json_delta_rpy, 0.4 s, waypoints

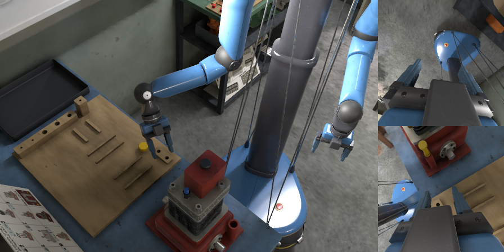R 380 -345 895, 38 42 -83, 73 -68 -1, 54. L 160 217 891, 0 0 -100, 0 -100 0, 94. Base. Camera 1106 4 2040, -59 -21 -78, -35 94 2

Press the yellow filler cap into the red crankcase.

{"right": {"position": {"x": -45.0, "y": -83.0, "z": -26.1}, "rotation": {"roll": 2.9, "pitch": -3.6, "yaw": 4.6}}, "left": {"position": {"x": 0.0, "y": -0.4, "z": 0.1}, "rotation": {"roll": 0.1, "pitch": 0.0, "yaw": 0.0}}}
